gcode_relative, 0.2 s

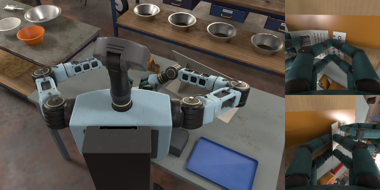R 439 -57 919, 15 72 -68, 14 67 73, 0, tips 18 -7 130, 19 8 131, -19 8 131, -19 -6 130. L 455 18 900, -9 -45 -89, 19 87 -46, 0, tips 18 4 130, 19 -5 131, -19 -6 131, -19 4 130. Base. Camera -463 -81 1839, 68 2 -73, 1 -100 -1

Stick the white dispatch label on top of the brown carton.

T1 G91 G1 X0.1 Y1.6 Z-1.6 A-6.8 B1.3 C0.0 S17.3
T1 M100 (thumb) -0.1 -12.2 0.0
T1 M100 (index) 0.0 10.3 0.2
T1 M100 (middle) 0.0 10.3 0.2
T1 M100 (ring) 0.0 -12.1 0.1
